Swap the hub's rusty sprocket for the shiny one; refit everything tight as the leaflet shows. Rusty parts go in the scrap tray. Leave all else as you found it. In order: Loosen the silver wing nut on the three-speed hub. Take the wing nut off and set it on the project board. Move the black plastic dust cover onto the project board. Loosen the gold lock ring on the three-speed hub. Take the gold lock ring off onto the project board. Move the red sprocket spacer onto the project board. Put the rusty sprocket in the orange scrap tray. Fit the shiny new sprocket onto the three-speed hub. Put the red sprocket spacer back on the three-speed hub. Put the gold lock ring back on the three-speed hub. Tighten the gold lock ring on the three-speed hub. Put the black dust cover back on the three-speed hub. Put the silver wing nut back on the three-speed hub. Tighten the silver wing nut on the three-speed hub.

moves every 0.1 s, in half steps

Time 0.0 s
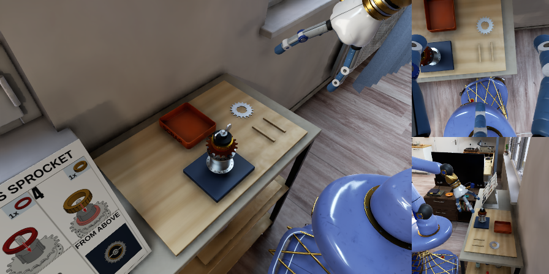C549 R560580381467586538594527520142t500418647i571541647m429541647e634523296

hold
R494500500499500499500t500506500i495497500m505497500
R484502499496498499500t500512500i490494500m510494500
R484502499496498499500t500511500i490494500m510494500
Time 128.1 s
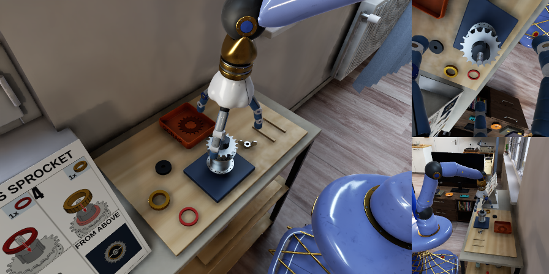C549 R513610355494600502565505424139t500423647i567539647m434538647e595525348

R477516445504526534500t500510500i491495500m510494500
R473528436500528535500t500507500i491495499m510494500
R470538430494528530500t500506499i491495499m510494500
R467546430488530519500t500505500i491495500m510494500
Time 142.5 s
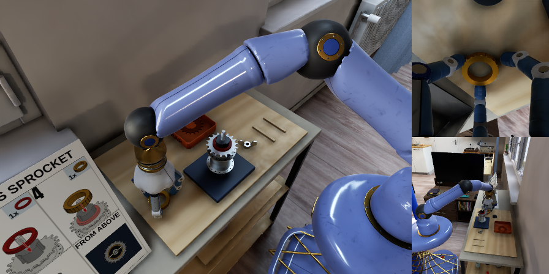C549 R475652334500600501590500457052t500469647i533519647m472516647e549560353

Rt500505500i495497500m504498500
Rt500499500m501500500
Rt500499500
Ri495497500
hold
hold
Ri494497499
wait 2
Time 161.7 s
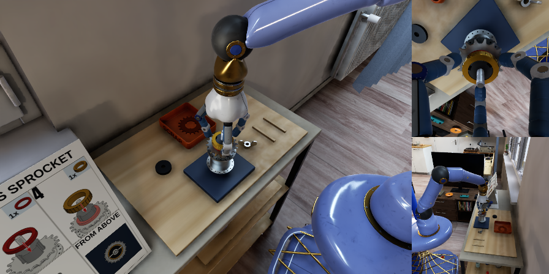C549 R513621357501600500590499456057t500463646i532518647m468518646e589530357

hold
Rt500504500i496497500m504498500
R501500501500504500500
Rt500504500i496498500
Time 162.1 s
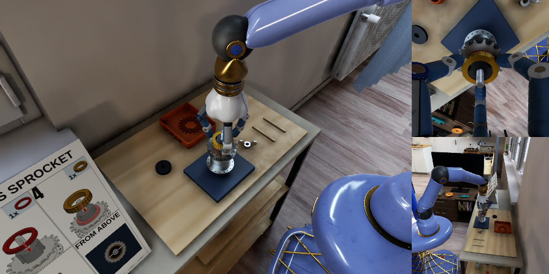C549 R514621357501600500589499454050t500467646i528516647m471517646e589530357

R500500500500506500500t500504500i496498500m504498500
R500498500500510500500t500501500i499500500m501500500
R500498500500518500500t500505499i493496498m506496498
R500500500500550500500t500510497i486492495m512492496
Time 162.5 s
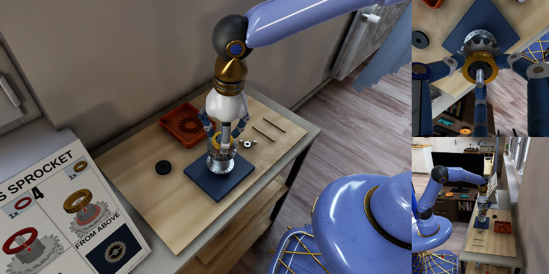C549 R514621357501600500582499443047t500468646i527515646m473517646e589530356

R500500500500584500500t500513496i483491493m516489494
R499500499500600500500
R500500500500602500500m514490494e495492479
R500500500500602500500
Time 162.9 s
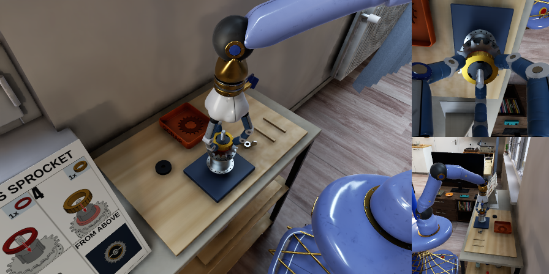C549 R514621357500600500522500403045t500469646i526514646m474516646e588528351

R500500500500600500500
R500500500499600499500
R500500500499602499500
R500500500500602500500
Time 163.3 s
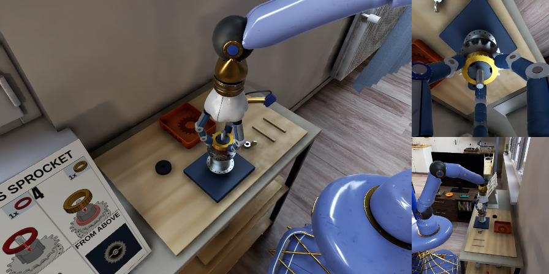C549 R513621357500600500448500414045t500469646i526514646m474516646e587526346

R500500500500602500500
R500500500499602499500
R500500500499602499500
R500500500500602500500
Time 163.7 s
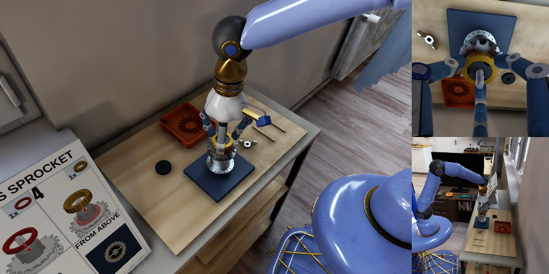C549 R513621357501600500403501475045t500469646i526514646m474516646e586525342

R500500500500602500500
R500500500500602500500
R500500500500602500500
R501500499499602501500
